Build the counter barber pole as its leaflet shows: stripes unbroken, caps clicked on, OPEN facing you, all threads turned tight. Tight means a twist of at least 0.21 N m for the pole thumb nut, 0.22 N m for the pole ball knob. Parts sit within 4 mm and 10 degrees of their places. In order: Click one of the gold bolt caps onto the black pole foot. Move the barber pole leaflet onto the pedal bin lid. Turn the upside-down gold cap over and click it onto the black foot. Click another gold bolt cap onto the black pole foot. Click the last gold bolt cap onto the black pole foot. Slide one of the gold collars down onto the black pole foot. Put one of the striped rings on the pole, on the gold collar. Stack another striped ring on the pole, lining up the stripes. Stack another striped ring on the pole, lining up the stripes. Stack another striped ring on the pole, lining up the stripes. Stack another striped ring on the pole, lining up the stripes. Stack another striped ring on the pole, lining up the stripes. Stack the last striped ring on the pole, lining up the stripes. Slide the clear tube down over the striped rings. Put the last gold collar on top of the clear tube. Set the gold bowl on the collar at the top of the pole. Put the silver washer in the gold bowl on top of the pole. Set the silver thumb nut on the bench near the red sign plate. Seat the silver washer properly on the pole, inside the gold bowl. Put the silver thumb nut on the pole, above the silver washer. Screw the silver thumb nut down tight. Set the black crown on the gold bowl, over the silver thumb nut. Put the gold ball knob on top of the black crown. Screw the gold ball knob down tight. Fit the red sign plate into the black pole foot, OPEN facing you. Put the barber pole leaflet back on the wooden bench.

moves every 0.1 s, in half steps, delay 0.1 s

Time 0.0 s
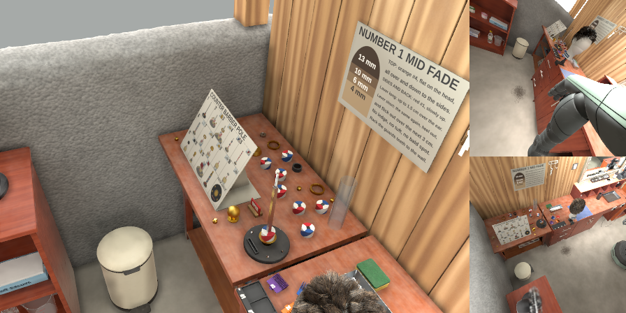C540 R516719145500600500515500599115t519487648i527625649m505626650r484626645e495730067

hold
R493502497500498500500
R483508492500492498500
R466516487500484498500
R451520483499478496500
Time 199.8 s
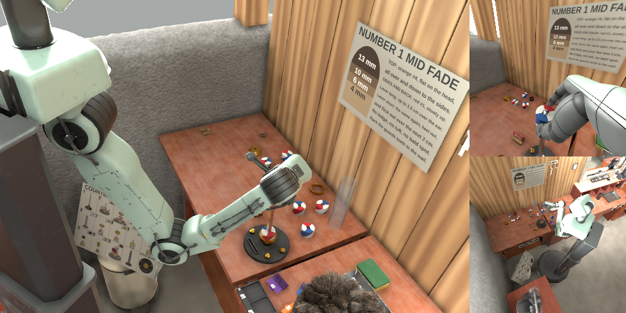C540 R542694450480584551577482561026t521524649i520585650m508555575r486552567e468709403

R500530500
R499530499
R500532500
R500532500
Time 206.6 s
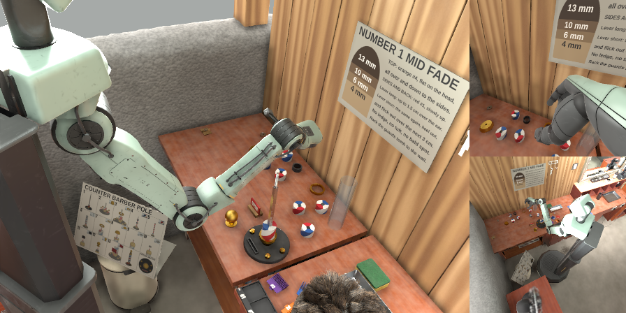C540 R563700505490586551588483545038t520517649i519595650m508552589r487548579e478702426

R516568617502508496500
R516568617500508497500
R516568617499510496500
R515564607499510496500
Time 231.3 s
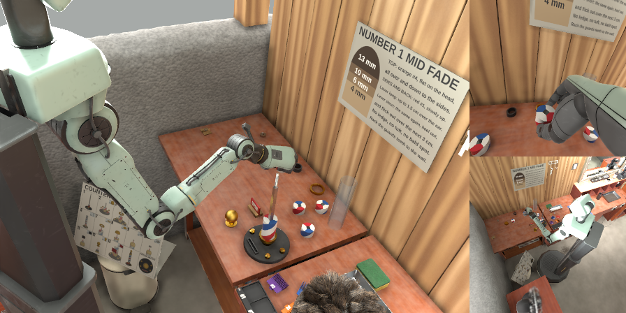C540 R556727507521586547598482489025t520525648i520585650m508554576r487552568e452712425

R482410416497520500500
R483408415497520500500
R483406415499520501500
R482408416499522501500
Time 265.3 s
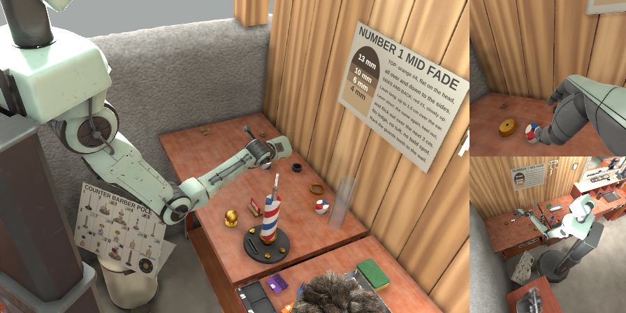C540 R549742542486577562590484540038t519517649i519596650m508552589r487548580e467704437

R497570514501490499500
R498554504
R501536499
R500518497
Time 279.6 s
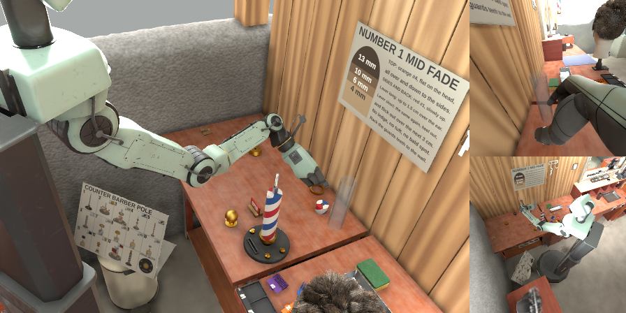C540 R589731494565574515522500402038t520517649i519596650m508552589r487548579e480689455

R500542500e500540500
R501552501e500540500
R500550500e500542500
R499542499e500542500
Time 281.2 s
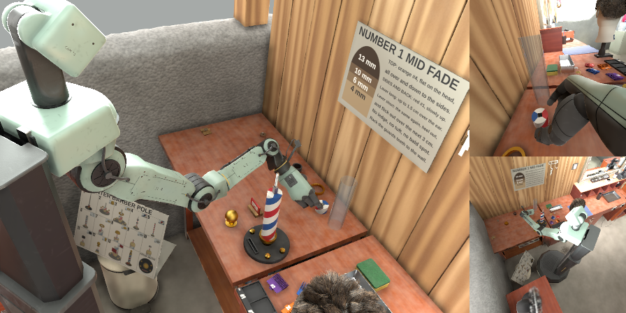C540 R589757494565574515522500402038t520517649i519596650m508552589r487548579e480715455

R529518493
R530528491
R523536492
R511530498
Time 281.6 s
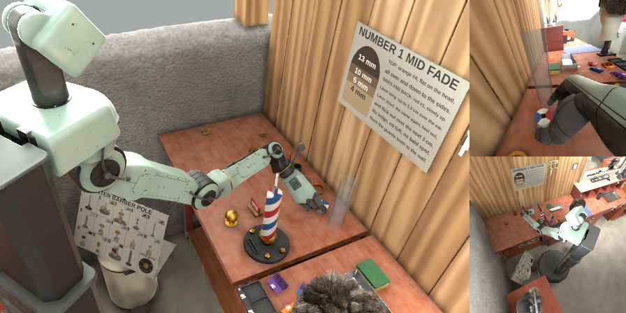C540 R595762493566574515522500402038t520517649i519596650m508552589r487548579e485711456

R503522500
R500512500
hold
hold
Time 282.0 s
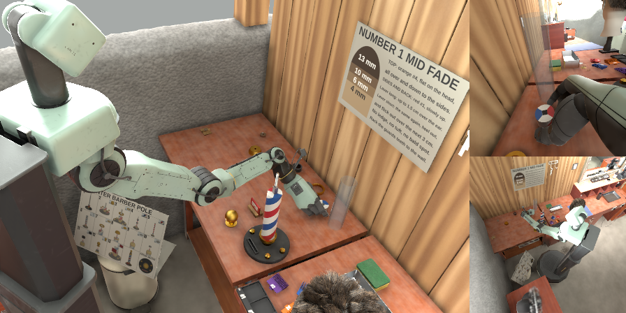C540 R596766492566574515522500402038t520517649i519596650m508552589r487548579e486710457

Rt500502500i500498500
Rt500505500i500495500
hold
Rt500504500i500495500
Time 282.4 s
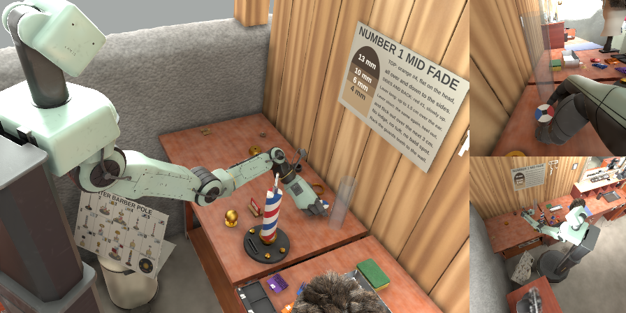C540 R596766492565574515522500402032t520520649i519592650m508552589r487548579e486710457

Rt500504500i500496500
Ri500496500
Rt500504500i500496500
Rt500504500i500496500
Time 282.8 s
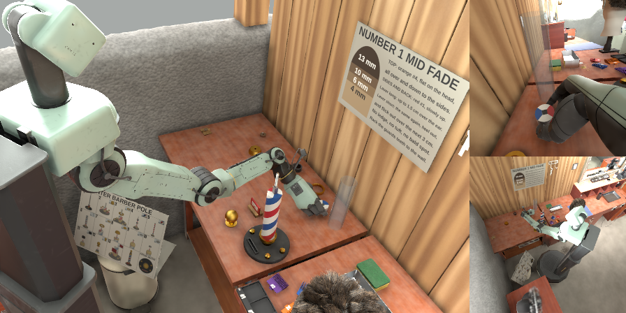C540 R596766492565574515522500402026t520525649i520588650m508552589r487548579e486710457

Rt500504500i500496500
Rt500502500i500498500
Rt500505499i500494499m500500498r500501498
Rt500509498i501490498m500500496r500500496
Rt500510498
Rt500511498i501490498m500500496r500500497
R500498500t501511498m500500496r500500497
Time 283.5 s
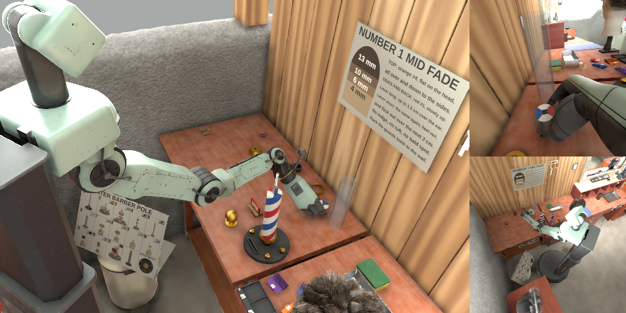C540 R596766492565574515522500402024t519526649i520586650m508552585r487548576e486710457

R500492500m500500496r500500497
R500486500m500500496r500501497
R499480501m500500496r500501497
R500474500
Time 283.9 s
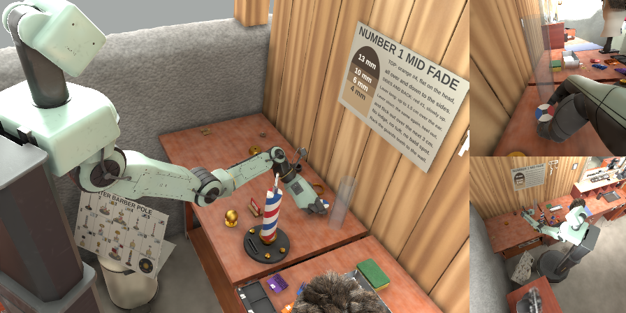C540 R596764492565574515522500402023t519526649i519586650m508552580r487549572e485710456

R500472500t501510498m500501497r500501497
R500476500
R500486500
R500496500m500501499r500502499
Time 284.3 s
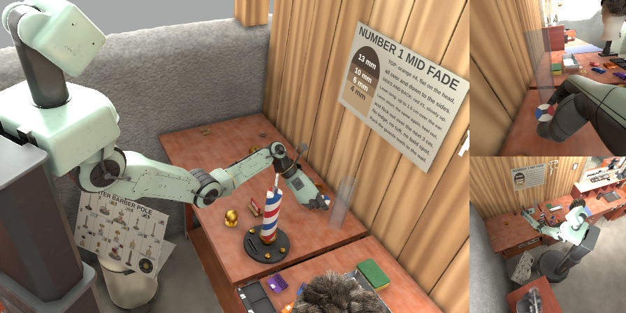C540 R595759492565574515522500402024t519526648i519586650m508553576r487550569e485711456

hold
hold
hold
R500494500
R500486500e499488499
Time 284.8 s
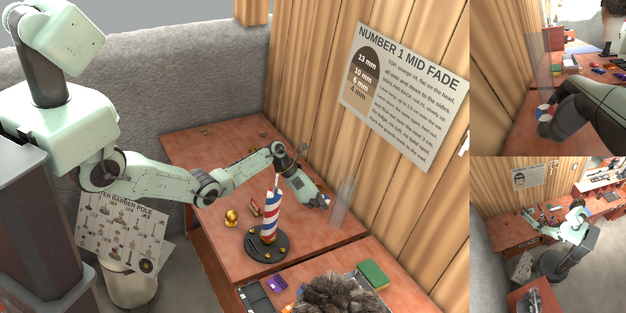C540 R595758492565574515522500402024t519526648i519586650m508554576r487552568e485711456

R500478500e499476499
R500470500e499468499
R499464499e499466499
R499456499e499464499
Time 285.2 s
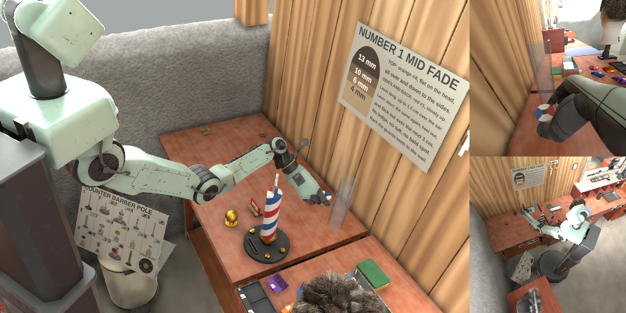C540 R595751492565574515522500402024t519526648i519586650m508554576r487552568e485705456

R500452500e499462499
R500456500e500462500
R500460500e500462500
R500466500e500462500
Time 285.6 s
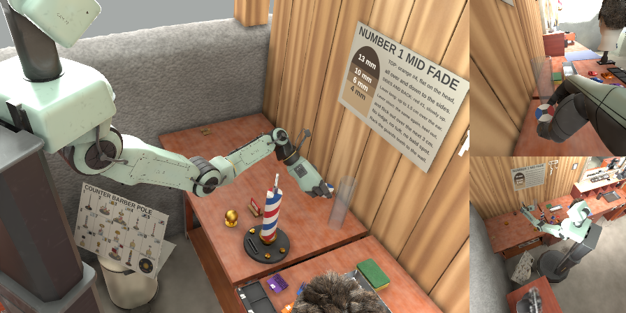C540 R595743492565574515522500402024t519526648i519586650m508554576r487552568e484699456

R500464500e500462500
R500462500e499462499
R500460500e499462499
R499462501e499462499
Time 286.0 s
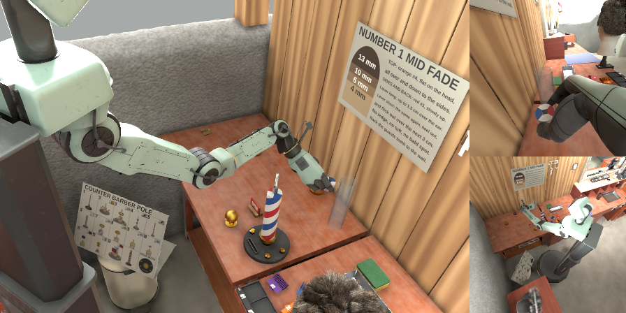C540 R596733492565574515522500402024t519526648i519586650m508554576r487552568e485688456

R499462501e499462499
R500462500e499462499
R500462500e499462499
R500464500e499462499
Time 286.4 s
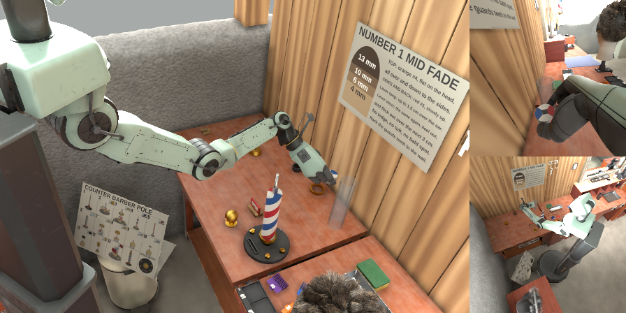C540 R595726492565574515522500402024t519526648i519586650m508554576r487552568e484682456

R500464500e499462499
R500462500e499462499
R500460500e499462499
R500460500e499462499
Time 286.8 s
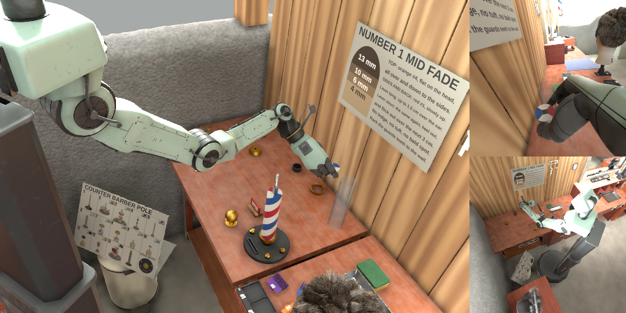C540 R595718492565574515522500402024t519526648i519586650m508554576r487552568e485673456

R500462500e499462499
R500462500e499462499
R500462500e499462499
R500464500e499462499
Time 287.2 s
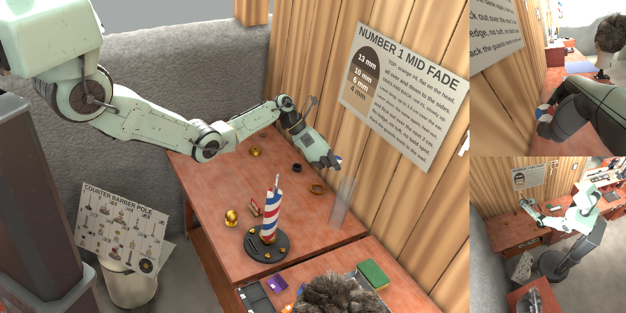C540 R596709492565574515522500402024t519526648i519586650m508554576r487552568e485665456

R499462499e499462499
R500460500e499460499
R500462500e500460500
R500460500e500462500
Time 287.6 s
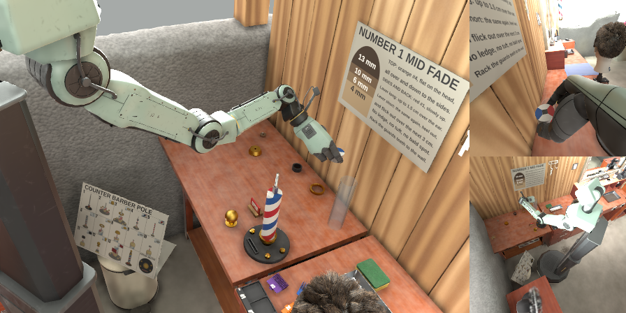C540 R595701492565574515522500402024t519526648i519586650m508554576r487552568e484656456

R500460500e499464499
R500466500e499464499
R500472500e500462500
R500478500e500466500
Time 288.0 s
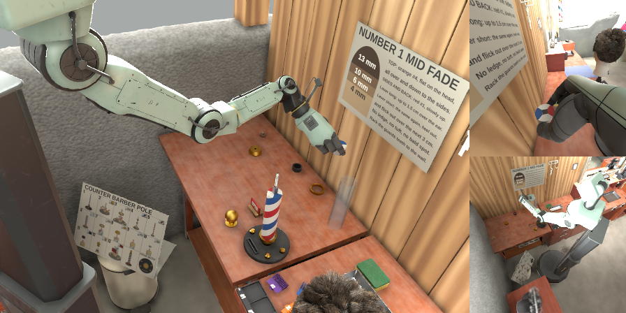C540 R596692492565574515522500402024t519526648i519586650m508554576r487552568e485646456

R500488500e500480500
Re499494499
hold
hold
R488494492500502500500
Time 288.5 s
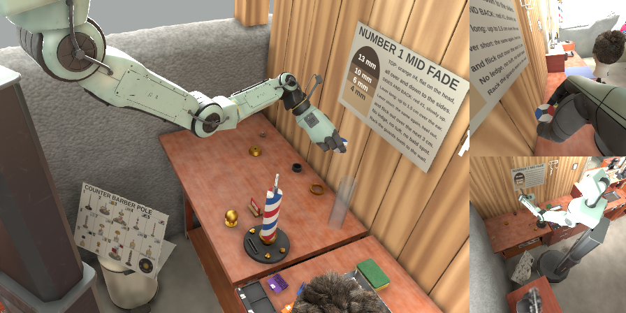C540 R596691492565574515522500402024t519526648i519586650m508554576r487552568e485643456

R474488481500506500500
R459482467500510500500
R446476457500514500500
R438474448500512500500
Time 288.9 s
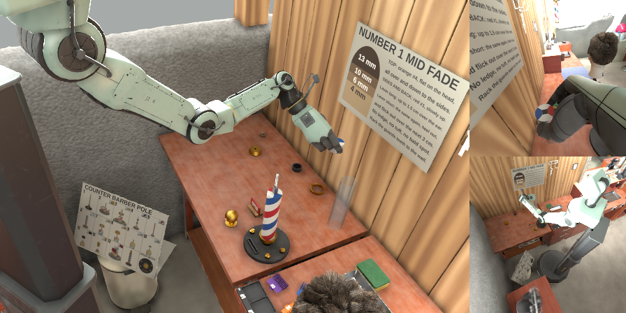C540 R589688487566574511517500401024t519526648i519586650m508554576r487552568e478651451

R435474445499508499500
R434474444497506500500
R434472444
R433472442500500500500
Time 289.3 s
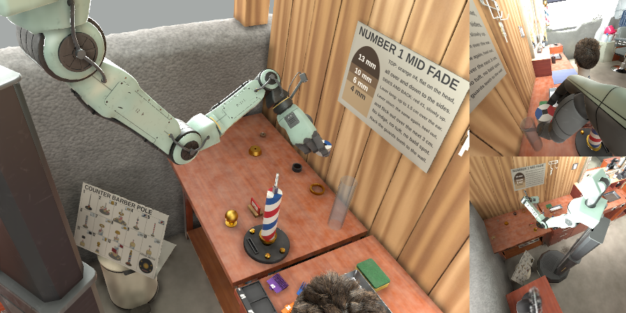C540 R574682475567574508512500401024t519526648i519586650m508554576r487552568e467662441

R427472439500498500500
R420470435
R413470433
R410474436497508500500
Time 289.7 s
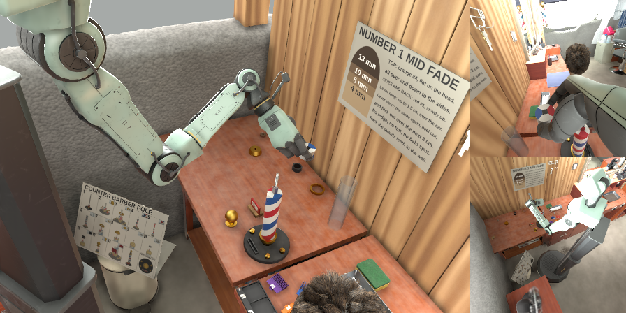C540 R557675461566574509513500401024t519526648i519586650m508554576r487552568e454670429

R414482446499514501500
R438510465500518500500
R464534485499518499500
R486538497499512501500
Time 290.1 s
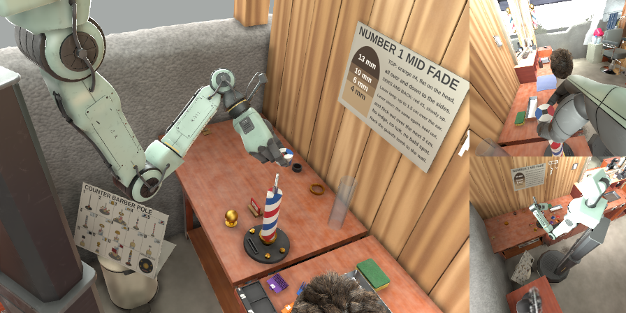C540 R542673451567574504505501400024t519526648i519586650m508554576r487552568e447673424

R497530500
R500516500
hold
hold
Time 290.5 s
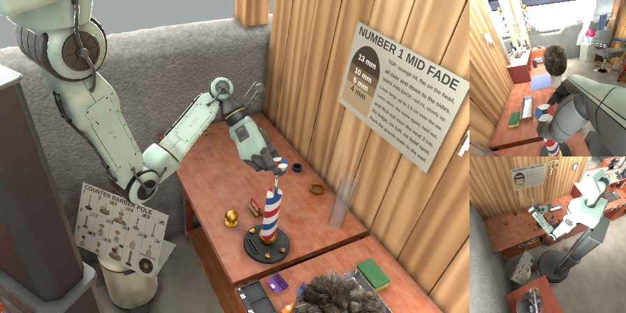C540 R540680451567574500500500400024t519526648i519586650m508554576r487552568e445673423

hold
R501510501
R503522500500502500500
R501532499
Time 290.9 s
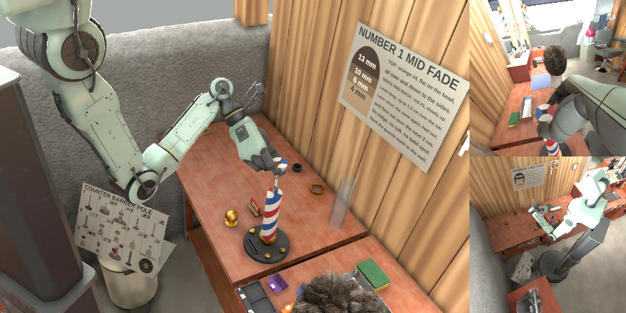C540 R540682451567574500500500400024t519526648i519586650m508554576r487552568e445673423

R499536499
R499544499
R500548500
R500544500
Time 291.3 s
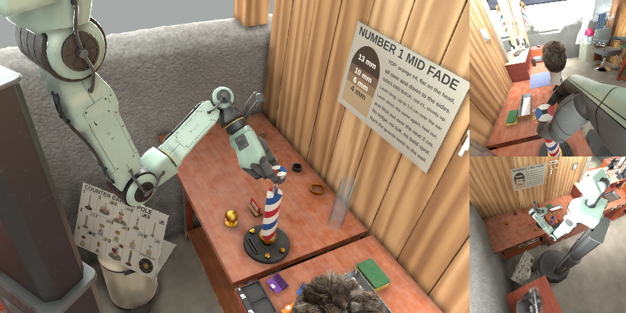C540 R540689451567574499499500400024t519526648i519586650m508554576r487552568e444674421

R500536500
R500530500
R500530500
R499528499
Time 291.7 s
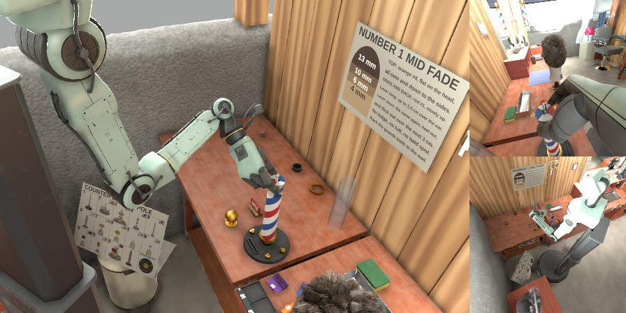C540 R540698451567574499499500400024t519527648i519586650m508554576r487552568e442674419

R500522500
R500514500
Rt500510498i502489498
hold
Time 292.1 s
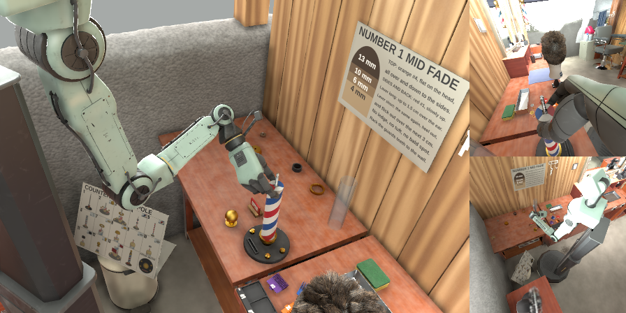C540 R540703450567574499499500400024t519526648i519586650m508554576r487552568e442675419

hold
Rt500505499i500495499
Rt501500500i499500500
Rt500499500i500501500
hold
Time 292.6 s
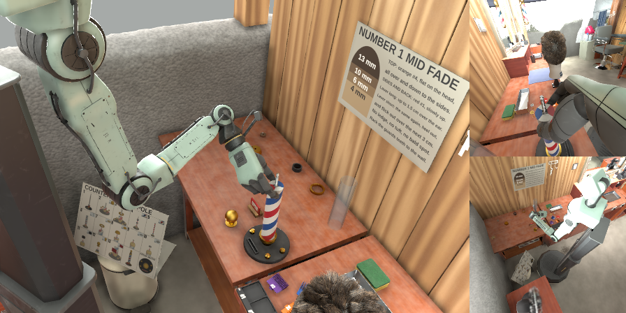C540 R540703450567574499499500400025t519526648i519587650m508554576r487552568e442675419

Rt500499500i500501500
Rt500499500i500501500
Rt500495500i500505500m500500501r500500501
Rt500494500i500506500m500499506r500498505
Ri500504500m500498509r500497508
Rm500498509r500497508
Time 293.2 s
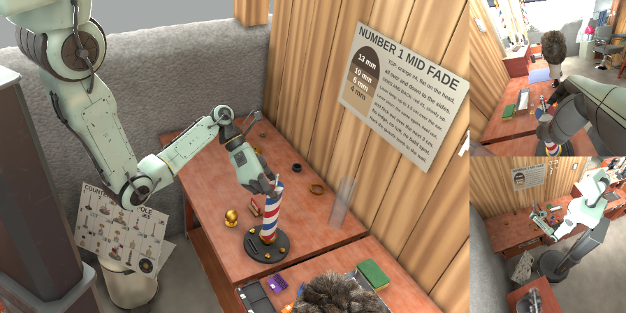C540 R540703450567574499499500400034t519520648i520593650m508553580r487551571e442675419

Rm500500507r500499506
hold
R500492500m500501503r500500502
R500478500
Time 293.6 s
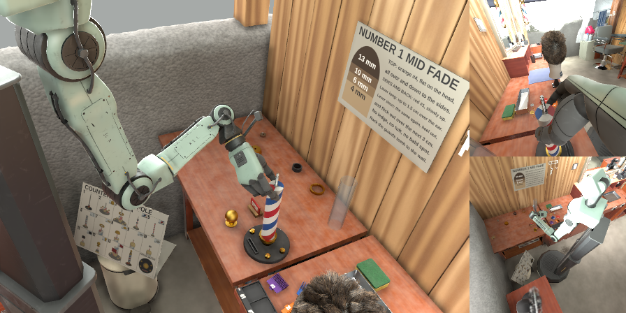C540 R540703450567574499499500400035t519518648i520594650m508552588r487549578e442675419

R500458500499498499500m500500501
R501438501
R504426499500488500500
R507422496500474500500
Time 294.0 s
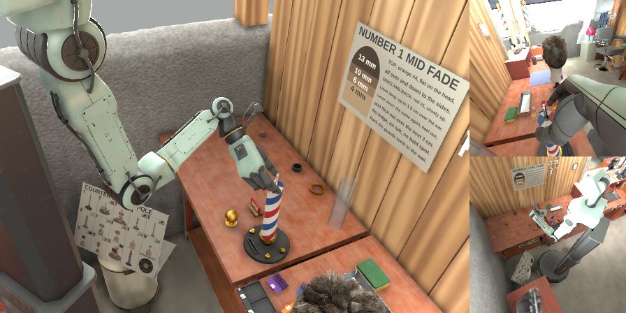C540 R541691451567574501501500400036t519518648i520594650m508553590r487549579e442674419

R527434497500460497500t500497500i500504500
R559456502500446497500t500493500i500507500
R586476507500438497500t500491500i500509500
R599490512502438496500
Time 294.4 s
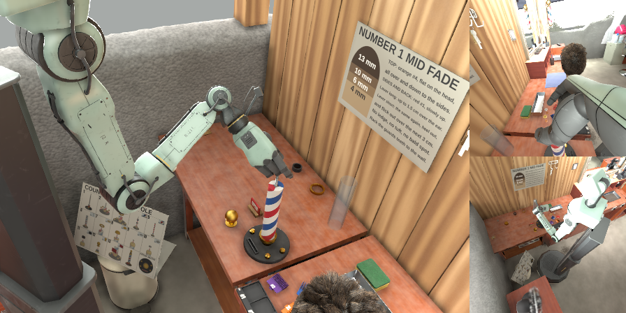C540 R549679452563574523535500406043t519514648i520599650m508553590r487549579e441675415

R601498515502440496500
R599504515502444496500
R596510515503448497500
R594520516503450497500
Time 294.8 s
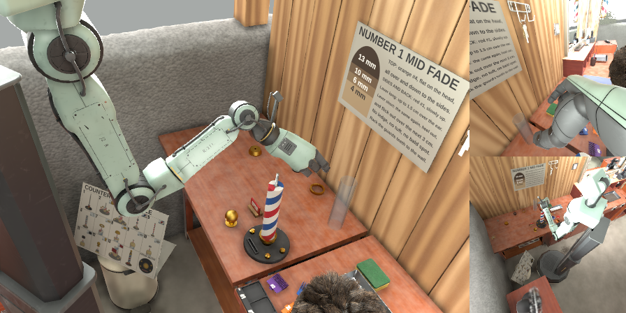C540 R571679457547573549572500431050t519509648i520603650m508553590r487549579e450674414

R593528517503452497500
R584536517503458497500
R574546515503466497500
R566552515503470497500
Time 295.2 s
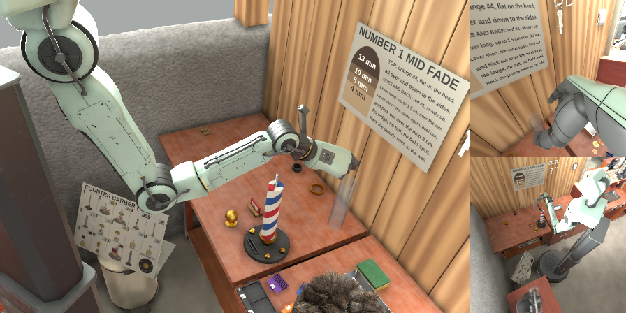C540 R589686461528572563591501459050t519509648i520603650m508553590r487549579e465669414

R559552516503472497500
R552554515501476499500
R546554514501480499500
R536558510501486499500
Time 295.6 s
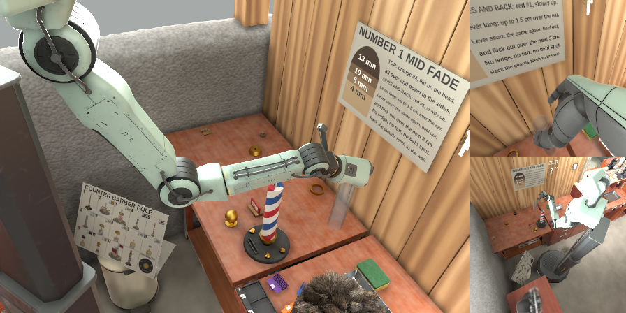C540 R600696465516571568597500477050t519509648i520603650m508553590r487549579e476664414

R524562505500492500500
R510554502500496500500
R501538499
R499522499
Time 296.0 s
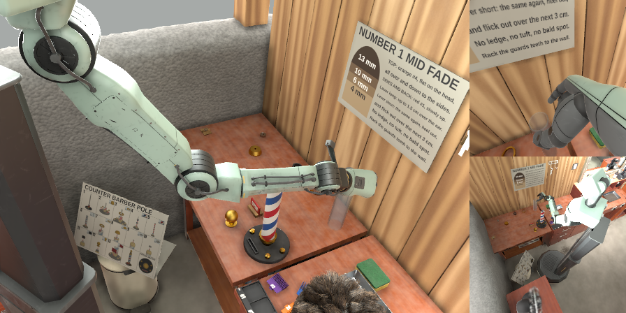C540 R605709467510571570599500486050t519509648i520603650m508553590r487549579e485659414

hold
R500502500
hold
hold
R500502508
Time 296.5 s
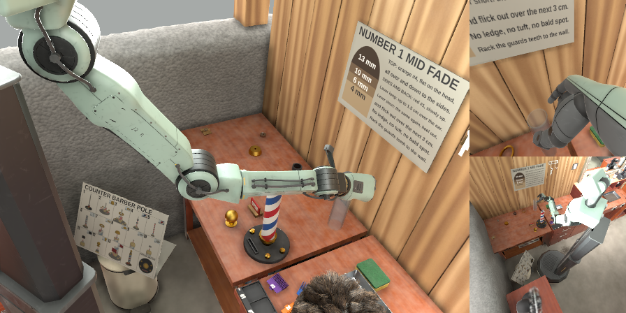C540 R605711467510571570599500486050t519509648i520603650m508553590r487549579e485659414

R502506520
R505512528
R505520531
R503528521
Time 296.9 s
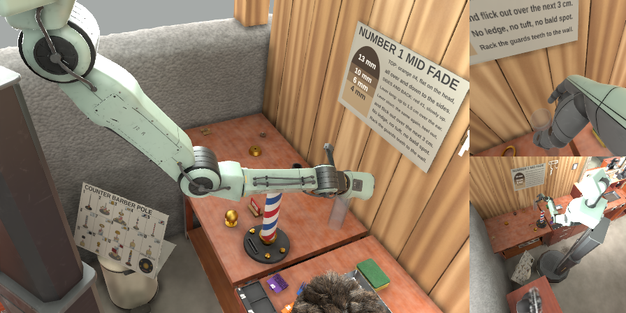C540 R606713470510571570599500486050t519509648i520603650m508553590r487549579e487658416

R501532507
R499528501
R499518499
R499510499
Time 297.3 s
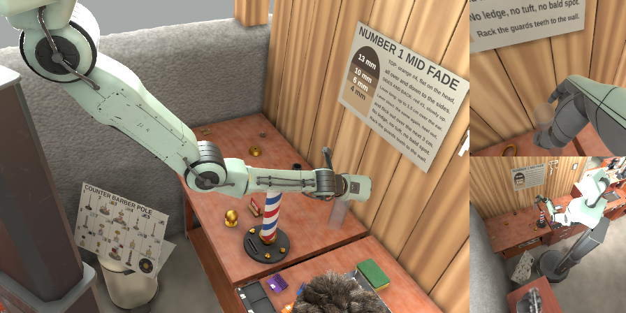C540 R606719473510571570599500486050t519509648i520603650m508553590r487549579e490655418

hold
hold
R500500500t500504500i500497500
Rt500507500i500494500
Ri500494500
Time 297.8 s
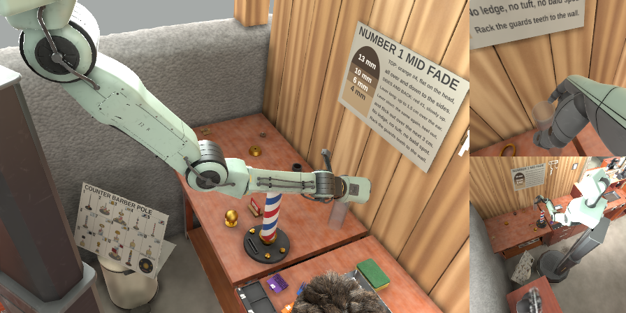C540 R606720473510571570599500485047t519511648i520602650m508553590r487549579e490655418

Rt500505500i500494500
Rt500504500i500495500
Rt500504500i500495500
Rt500504500i500495500
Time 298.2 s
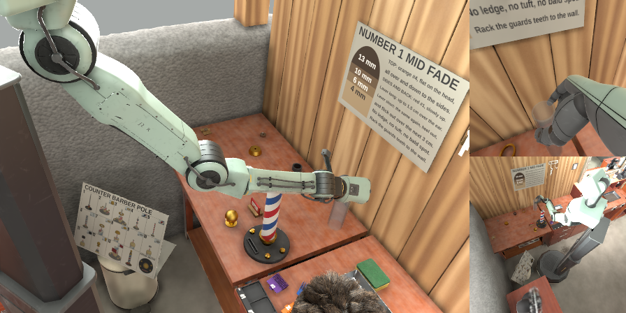C540 R606720473510571570599500485037t519517648i520594650m508553590r487549579e490655418

Rt500504500i500495500
Rt500499500i500496500
Rt500502500i500498500
Rt501507499i501494499m500500497r500500498
Rt501511499i501491499m500500496r500500496
Rm500500496
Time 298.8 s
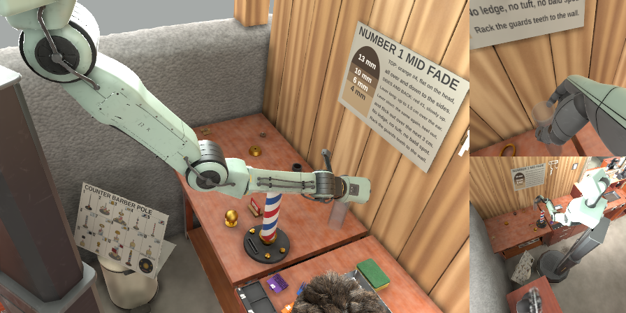C540 R606720473510571570599500485032t519520648i520590650m508553588r487549578e490655418

Rt501511499i501490499m500500496r500500497
R500498500m500500496r500500497
R500492500m500500496r500500497
R500484500m500500496r500501497
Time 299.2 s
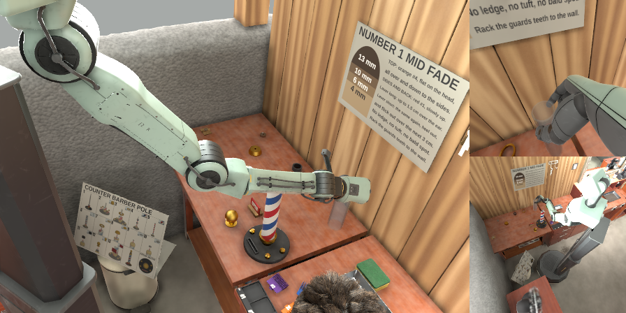C540 R606720473510571570599500485031t519521649i520590650m508553582r487549574e490655418

R500476500m500500496r500501497
R500470500
R500470500m500501497r500501497
R500478500
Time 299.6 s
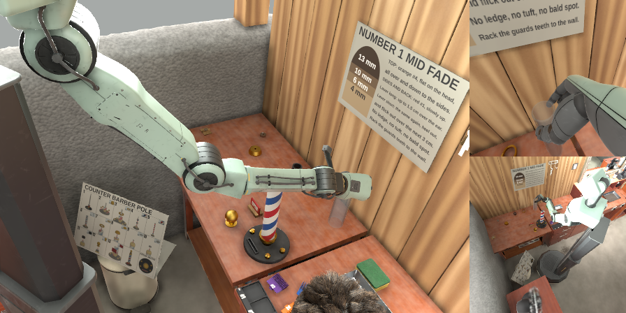C540 R606715473510571570599500485031t519521649i520590650m508553578r487550570e488657417

R500490500
R500496500r500501499
hold
hold
